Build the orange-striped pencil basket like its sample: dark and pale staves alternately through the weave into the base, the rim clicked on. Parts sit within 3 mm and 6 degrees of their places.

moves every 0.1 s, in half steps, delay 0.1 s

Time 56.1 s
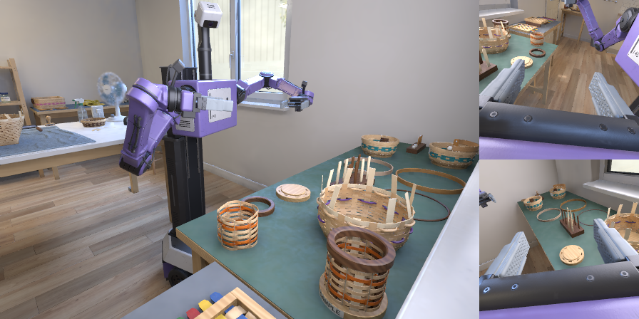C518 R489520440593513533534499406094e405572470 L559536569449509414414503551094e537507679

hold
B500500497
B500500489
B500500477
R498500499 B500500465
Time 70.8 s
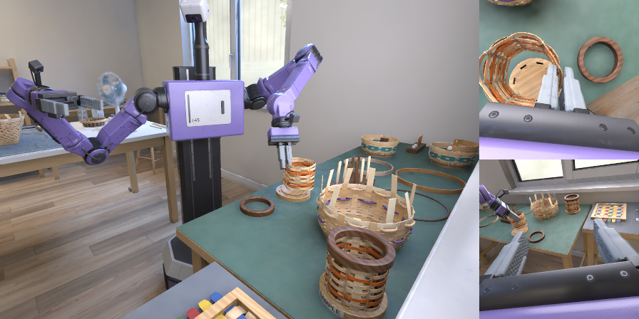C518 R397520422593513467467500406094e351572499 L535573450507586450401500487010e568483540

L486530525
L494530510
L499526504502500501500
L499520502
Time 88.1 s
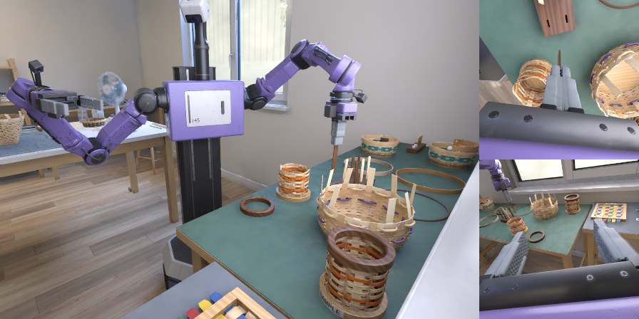C518 R397520422593513467467500406094e350573499 L574552453501600500524500403002e562480535

L433464490502550501500
L431470490502550501500
L429476489500550500500
L427486488499550502500
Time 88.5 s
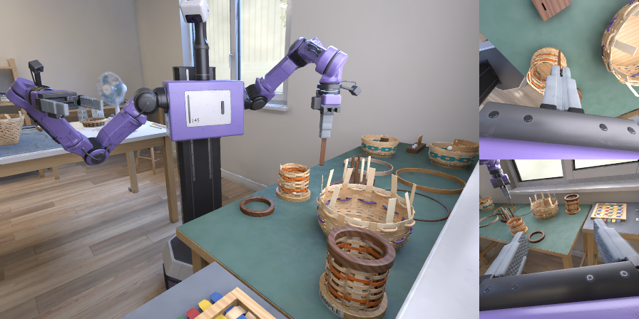C518 R397520422593513467467499406094e351573499 L564546452501600500496500400002e560478534

L427492488499550502500
L425498487499550502500
L425500487500550500500
L425504487500550500500
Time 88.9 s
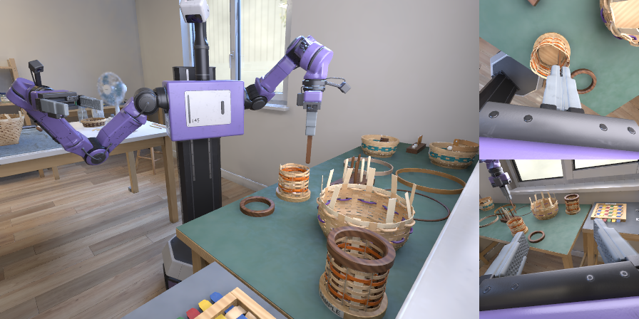C518 R397520422593513467467499406094e350573499 L552544450500600500468500405002e558478533

L427504488500548500500
L439506491500540500500
L457506494499528502500
L475508497500516500500
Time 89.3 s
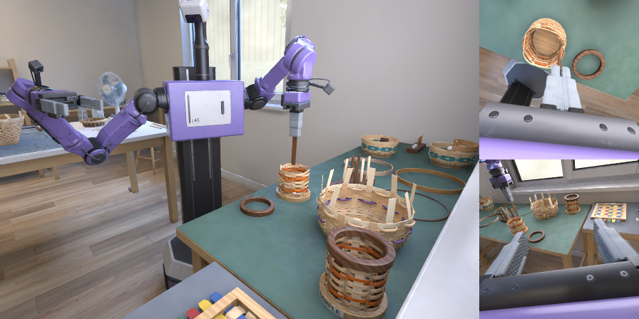C518 R397520422593513467467500406094e350573499 L540545448500600500444500417002e555478530

hold
hold
L500500500
hold
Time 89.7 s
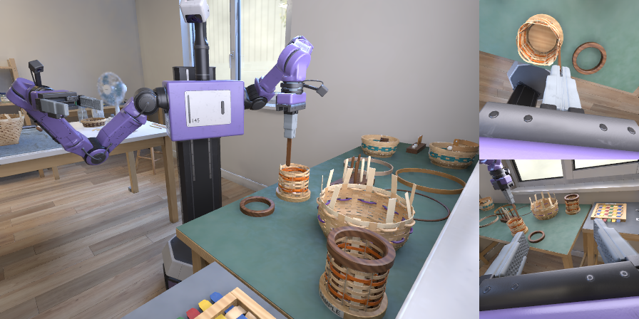C518 R397520422593513467467500406094e350573499 L537546447500600500438500422002e554478529

hold
L500508500e509508499
L500520500
L500530500
L500536500
L500544500
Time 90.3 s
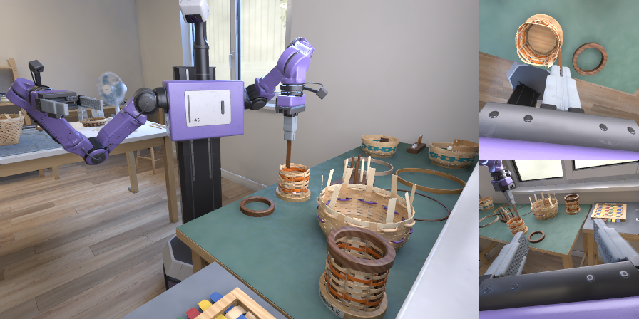C518 R397520422593513467467499406094e351572499 L537549447500600500438500421002e556480528

L500552500
L500568500
L502582501
L503584499
